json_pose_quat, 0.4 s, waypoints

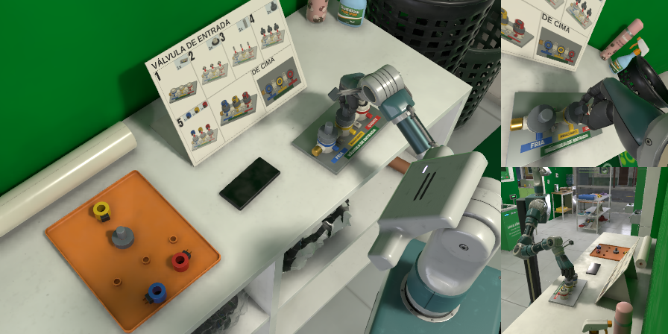R 321 -621 1007, 3 -2 -100, 61 -79 3, 5, tips 9 31 124, 21 58 125, 7 45 69, -10 41 62, -22 41 57. Base. Camera 147 392 2127, 23 -54 -81, -91 -41 1
{"arm": {"position": [0.321, -0.621, 1.007], "rotation": [0.015, 0.947, 0.322, 0.009], "gripper": 0.005, "thumb": [0.009, 0.031, 0.124], "index": [0.021, 0.058, 0.125], "middle": [0.007, 0.045, 0.069], "ring": [-0.010, 0.041, 0.062], "little": [-0.022, 0.041, 0.057]}, "base": [0.000, 0.000, 0.000]}

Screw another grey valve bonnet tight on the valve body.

{"arm": {"rotation": [0.015, 0.947, 0.321, 0.009], "gripper": 0.006, "thumb": [0.016, 0.029, 0.125], "index": [0.016, 0.061, 0.126], "little": [-0.021, 0.041, 0.056]}}
